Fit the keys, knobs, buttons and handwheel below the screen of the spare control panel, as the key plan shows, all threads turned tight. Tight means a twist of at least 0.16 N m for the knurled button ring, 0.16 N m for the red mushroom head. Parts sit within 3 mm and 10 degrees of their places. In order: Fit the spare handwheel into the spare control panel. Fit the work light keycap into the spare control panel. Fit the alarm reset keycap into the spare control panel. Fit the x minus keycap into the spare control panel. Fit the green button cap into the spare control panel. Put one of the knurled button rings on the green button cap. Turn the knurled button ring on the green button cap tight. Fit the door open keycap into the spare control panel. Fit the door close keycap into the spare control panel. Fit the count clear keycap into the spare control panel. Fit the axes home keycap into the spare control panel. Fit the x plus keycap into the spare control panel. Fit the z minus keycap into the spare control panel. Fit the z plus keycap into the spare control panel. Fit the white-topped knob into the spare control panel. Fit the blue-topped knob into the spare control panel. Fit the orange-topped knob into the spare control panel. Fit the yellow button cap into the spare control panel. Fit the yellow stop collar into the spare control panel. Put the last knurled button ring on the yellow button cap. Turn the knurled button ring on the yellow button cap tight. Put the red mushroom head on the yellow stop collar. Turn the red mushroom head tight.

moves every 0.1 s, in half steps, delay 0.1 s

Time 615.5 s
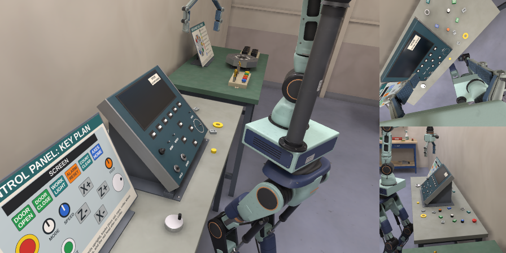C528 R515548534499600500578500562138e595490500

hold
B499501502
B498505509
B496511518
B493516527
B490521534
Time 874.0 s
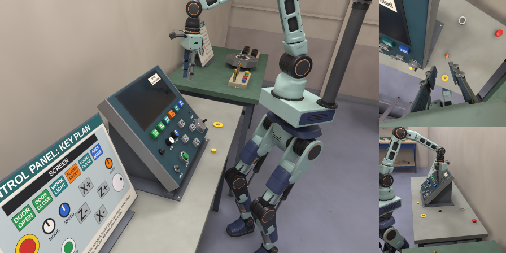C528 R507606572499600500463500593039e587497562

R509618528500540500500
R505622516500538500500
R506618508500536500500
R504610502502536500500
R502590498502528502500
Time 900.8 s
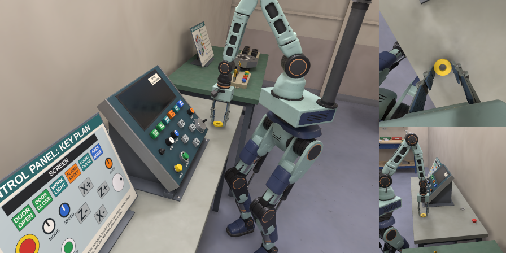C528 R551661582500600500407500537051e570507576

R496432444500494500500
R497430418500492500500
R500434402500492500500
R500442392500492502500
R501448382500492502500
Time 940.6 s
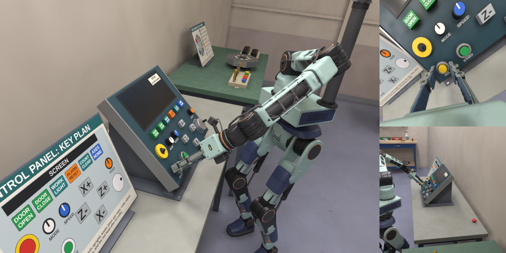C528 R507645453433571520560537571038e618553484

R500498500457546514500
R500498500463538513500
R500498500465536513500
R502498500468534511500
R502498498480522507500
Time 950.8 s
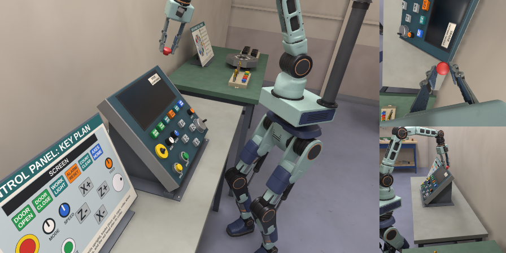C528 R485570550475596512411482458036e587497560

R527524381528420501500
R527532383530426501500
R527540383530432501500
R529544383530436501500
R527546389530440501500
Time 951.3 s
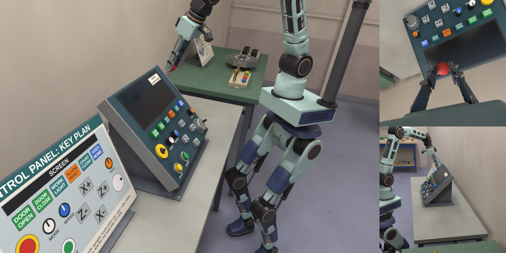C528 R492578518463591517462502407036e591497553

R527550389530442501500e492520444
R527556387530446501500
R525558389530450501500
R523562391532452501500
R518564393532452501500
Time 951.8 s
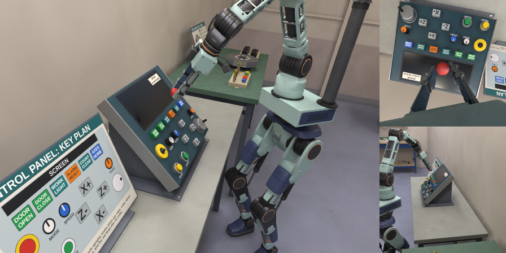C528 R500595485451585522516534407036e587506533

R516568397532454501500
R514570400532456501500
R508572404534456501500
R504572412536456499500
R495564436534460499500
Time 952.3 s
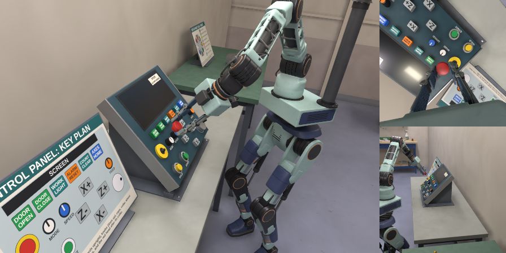C528 R503612460442577526547558434036e583521515

R487550463530468501500
R480540489518480501500
R476532503
R482518507
hold
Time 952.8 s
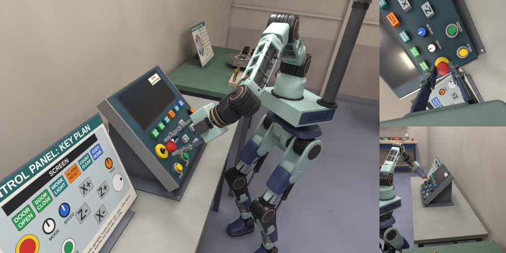C528 R499624454437572528558568455036e580535504

hold
hold
R500500502
hold
hold
hold
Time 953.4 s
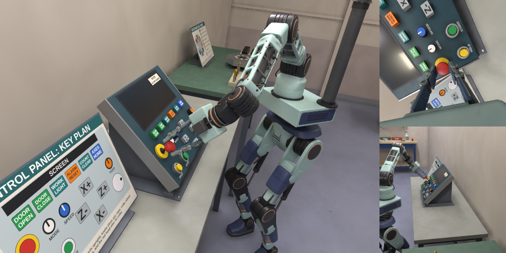C528 R499625454437572528558568455036e580535505

R498500502
R496502504500498502500
R494504506
R494506504
R492508502
R492508502
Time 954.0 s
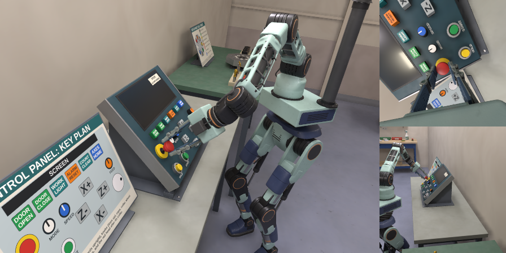C528 R497626455436572527558568456036e579535505

R492508504
R492508504
R492506504
R500500500
hold
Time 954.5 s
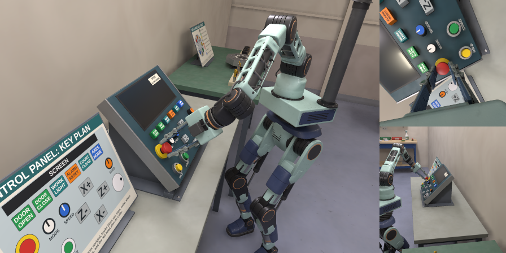C528 R496627455436572527558568455036e578536505

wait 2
R500500502
hold
R500500502494508502500
R500500502474528507500
R500500502455548514500
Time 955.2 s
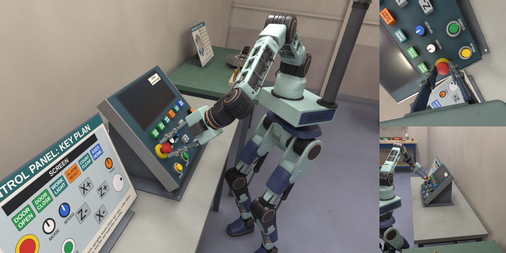C528 R496627455436572527557567453036e578536505

R500500502441564520500
R500500502431572521500
R500502502429574521500
R500502502429576521500
R500502502431576521500
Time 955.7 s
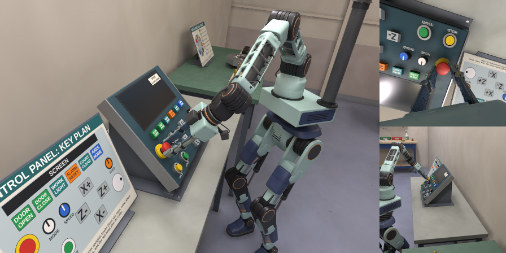C528 R496627455438576521504530405036e581532506

R498502502433574521500
R498502502441564518500
R498502502457546514500
R498502502478524507500
R498502502494508502500
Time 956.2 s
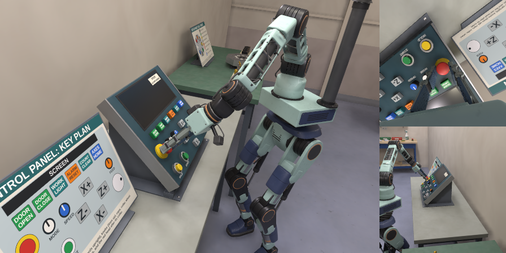C528 R496627456437576515448473419036e586529505

hold
hold
R500500500500500500500
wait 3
R500500500500500500513
hold
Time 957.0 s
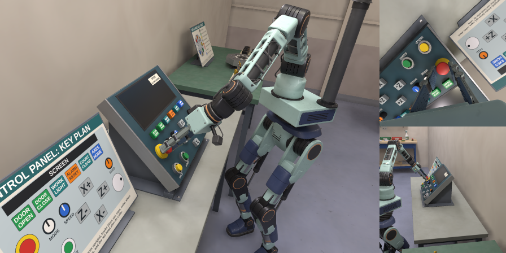C528 R496627456436576515445469422036e586529505

hold
hold
R500500498506494498500
R500500500524476493500
R498502502544458490500
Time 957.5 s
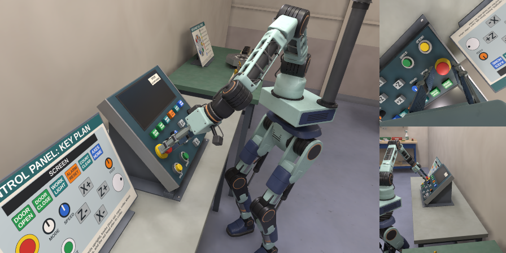C528 R496627455437576515449473419050e586529505

R498502502561442486500
R500502500571430483500
R500500500573424483500
R500500500571424483500
R502500500571422483500
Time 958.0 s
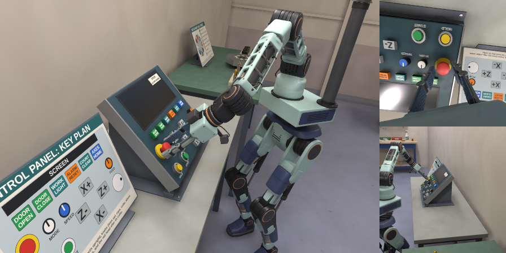C528 R496627456435573522506533406049e582532505

R500500500569424483500
R500500500559434484500
R500500498547448486478
R500500500526472493500
R500500502508490498500
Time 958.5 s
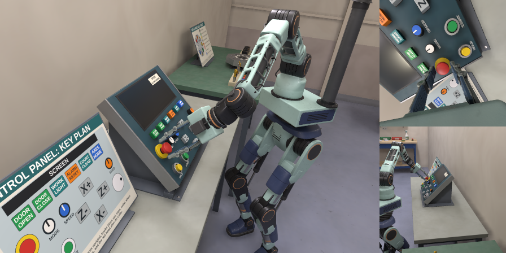C528 R496627456432571521557568454042e580532506

R500500502
hold
hold
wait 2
R500500502478524505500
R500500502453548514500
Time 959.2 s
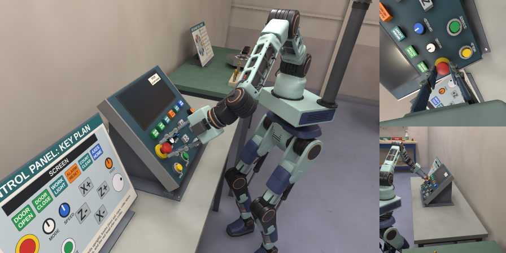C528 R496627456432570520558569456036e580532507

R500500502437566519500
R500500502429576521500
R500500502423582523500
R500500502423580525500
R500500502423580525500
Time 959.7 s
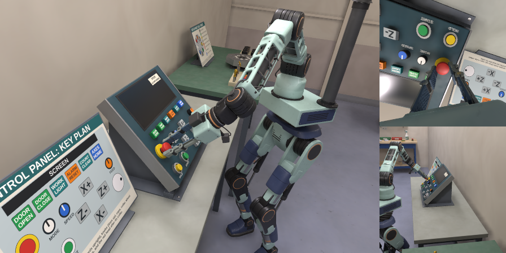C528 R496627456432571520496524403036e585532504

R500500502425580525500
R498500502423580525500
R498500502423580525500
R498500502425580525500
R498500502423580525500
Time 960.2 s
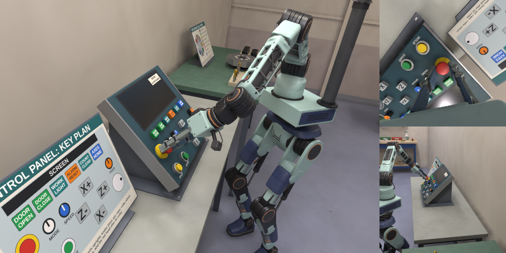C528 R496627456433571520438460433036e588532501

R498498502425580525500
R498498502425580527500
R498498502423580527500
R498498502423582527500
R498498502425580527500
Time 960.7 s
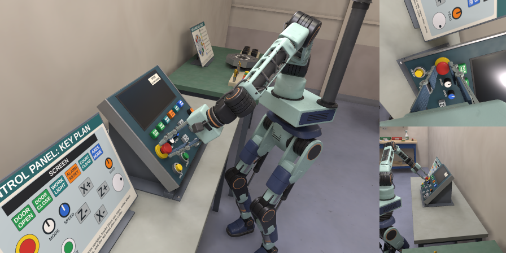C528 R496627456433572520435431531036e594534498

R498498502425582527500
R498498502425582527500
R498498502425582527500
R498496502425582527500
R498496502427582525500
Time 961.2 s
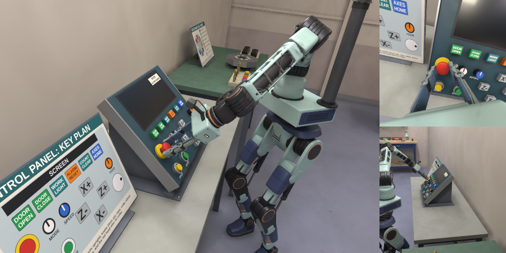C528 R496628456433571519500474597036e601537493

R498496502425582525500
R498496502427582525500
R498496502425582525500
R498496502425582525500
R498496502425582525500
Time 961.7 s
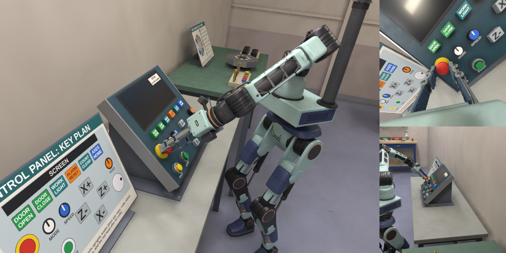C528 R496628456433571519565544562036e608543489

R498496502425580525500
R498496502433572523500
R498494502447558518500e525542483
R498494502472532511500
R498494502492510506500
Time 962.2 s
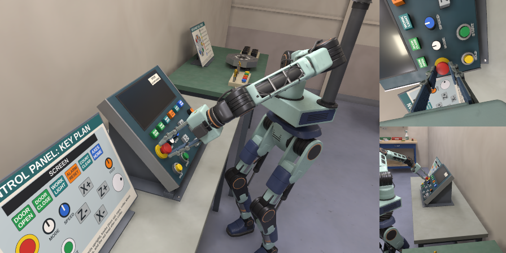C528 R496628456433571520567570474036e615551485

hold
hold
R500498500500500500500
hold
hold
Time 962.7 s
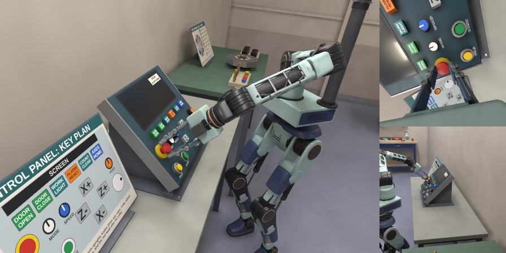C528 R496628456433571520564569467036e615552484

hold
R500500500500498500513
hold
hold
R502500500
R502500500510492498500
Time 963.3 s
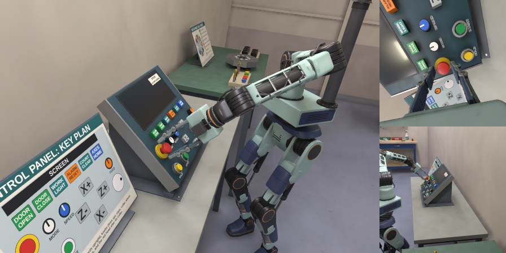C528 R496628456433571519564569468049e615552484

R500500500530472493500
R500502500551450486500
R500500502567432481500
R500500502573424477500
R500500500575422475500
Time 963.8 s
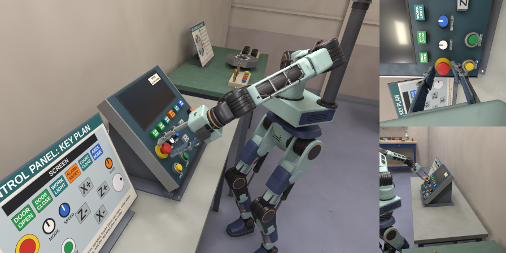C528 R496628456432570520573563526049e612547486

R500500500577422475500
R502500498577422475500
R500500500577420475500
R498500500577420475500
R500502500575422475500
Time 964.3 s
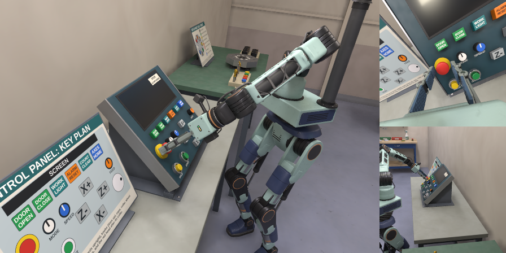C528 R496628456432570521537509592049e607542489

R500500500577420475500
R500500502577422475500
R500500500575422475500
R500502500575422475500
R500500502577420477500
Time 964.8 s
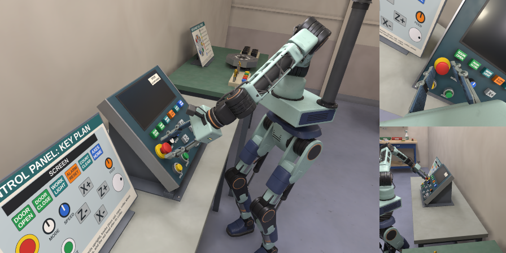C528 R496628456432571521456439566049e598536495

R500500500575420477500
R500500498575422475500
R500500500577422475500
R500502500577420475500
R500500500575422477500
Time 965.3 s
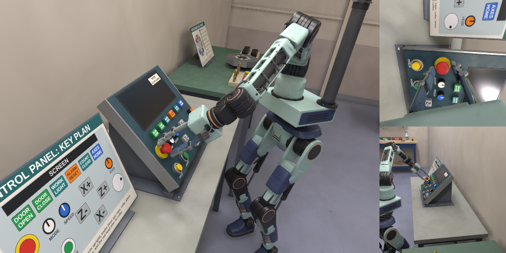C528 R496627456432571521427436478049e593534498

R498500500575422477500
R500500500577420475500
R500500500577420475500
R500500500577420477500
R500500500577422477500
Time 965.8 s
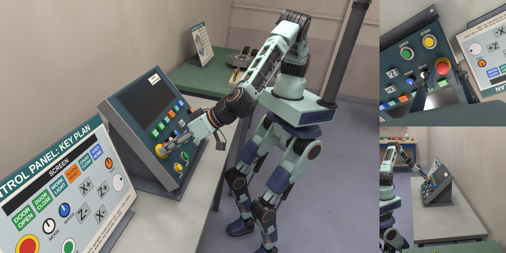C528 R496627456432571520467495406049e587532502

R500502500577420475500
R500502502575422475500
R500500500577420475500
R500500500577418475500
R498500500573424477500
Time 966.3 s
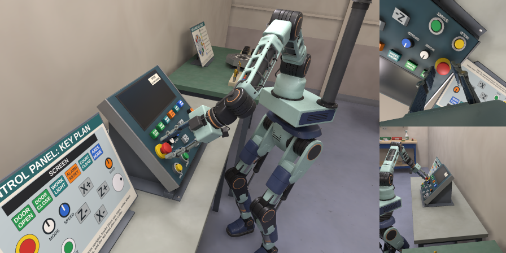C528 R496627456432571521541559430049e582532506

R500500500563436481500
R500500500547450486479
R500500500522474493500
hold
hold
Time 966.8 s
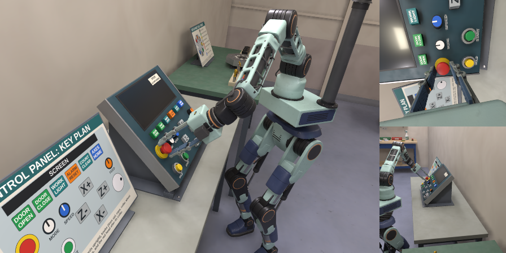C528 R496627456432571520571570495038e579532508

hold
hold
hold
hold
R500500500480524507500
R500500500455548514500
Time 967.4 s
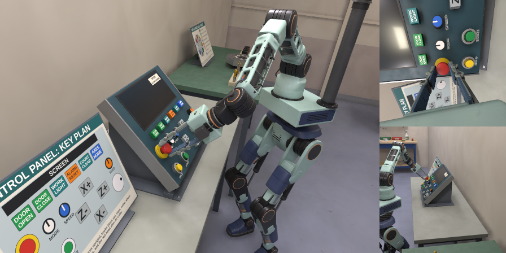C528 R496627456432571520571570492036e579532508

R498500500437564519500
R498500500429574523500
R498500500423580525500
R498500500423580525500
R498500500423582525500
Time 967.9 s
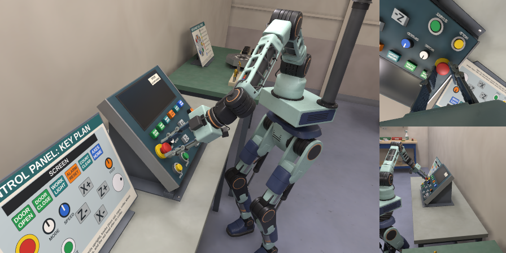C528 R496628456433571520526548417036e582532505

R498500500423580525500
R498500502423582527500
R498500502423584527500
R498498502423582525500
R500498502423582525500
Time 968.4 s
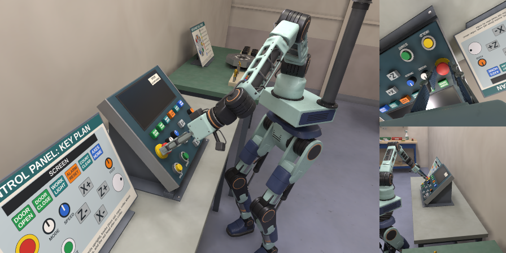C528 R496628456432571520446471421036e588532502

R500498502423582525500
R500498502425582525500
R500500502425582525500
R500500504423582525500
R500500504423580525500e533512479
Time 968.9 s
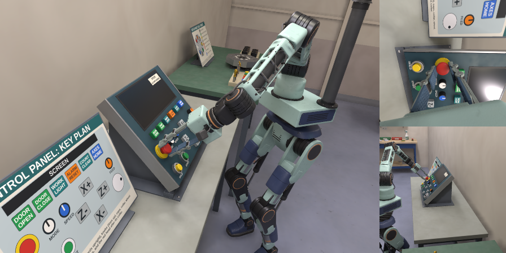C528 R495628455433571520428431503036e593534498

R500500504423582527500
R500500502423582527500
R502500502425582525500
R502500502425580525500
R502500502425580527500
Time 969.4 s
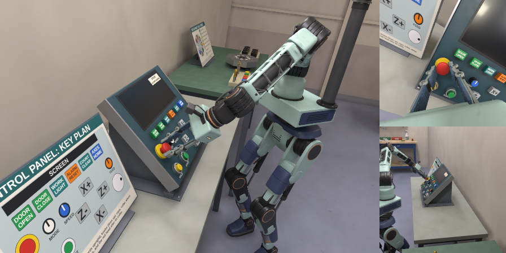C528 R495628456433571520480457588036e600537494

R502500502425582525500
R502500502423584525500
R502500502425582525500
R502500502425582525500
R502500500425582525500
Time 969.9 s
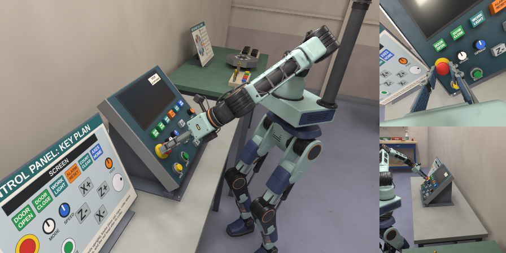C528 R495628456432571520553529580036e608542489

R502498500425582525500
R502498500425580523500
R500498500425580525500
R500498500435570521500
R500498500445556518500e525540485
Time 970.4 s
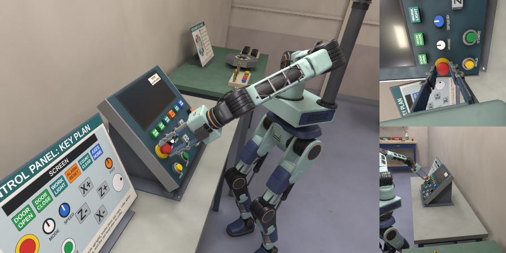C528 R495628456433571521569570481036e614552484

R500498500467532513500
hold
R500496500
hold
hold
hold
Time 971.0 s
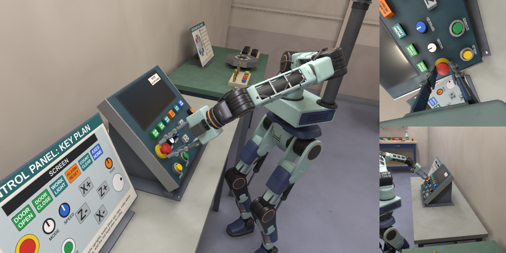C528 R496628456433571520561569462036e617556483

R500494500
hold
hold
R500492500500500502513
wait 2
R502500500
hold
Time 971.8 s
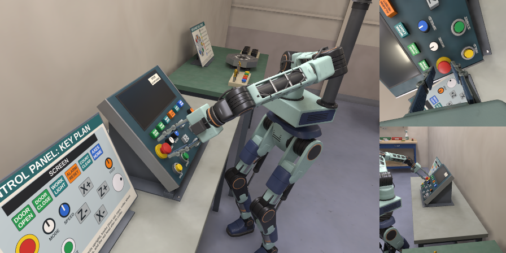C528 R495627456432571520561569462050e617555483

hold
R502502500512488496500
R502502500532468489500
R500502500553448484500
R500500500567432479500
